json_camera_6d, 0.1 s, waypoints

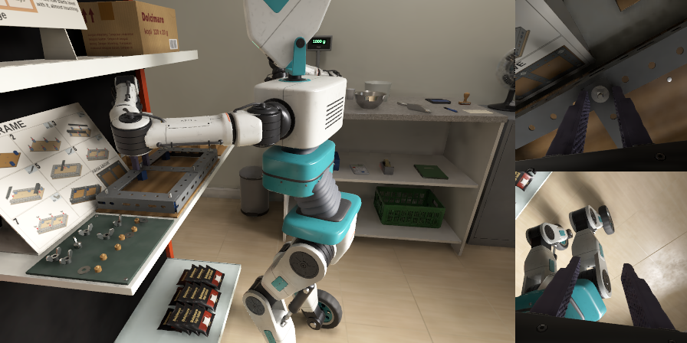R 129 -226 1324, 16 97 15, 86 -22 45, 56. L -397 -25 1012, 1 91 41, 48 -36 80, 32. Base. Camera 435, -1 -92 -40
{"right": {"position": [0.129, -0.226, 1.324], "rotation": [-0.475, -0.058, 0.878, 0.865, -0.216, 0.454], "gripper": 0.056}, "left": {"position": [-0.397, -0.025, 1.012], "rotation": [-0.876, -0.190, 0.443, 0.482, -0.360, 0.799], "gripper": 0.032}, "base": [0.000, 0.000, 0.000]}

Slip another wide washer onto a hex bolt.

{"right": {"position": [0.129, -0.227, 1.323], "rotation": [-0.475, -0.058, 0.878, 0.865, -0.216, 0.454], "gripper": 0.056}, "left": {"position": [-0.371, -0.018, 0.995], "rotation": [-0.879, -0.182, 0.441, 0.477, -0.360, 0.802], "gripper": 0.032}, "base": [0.000, 0.000, 0.000]}
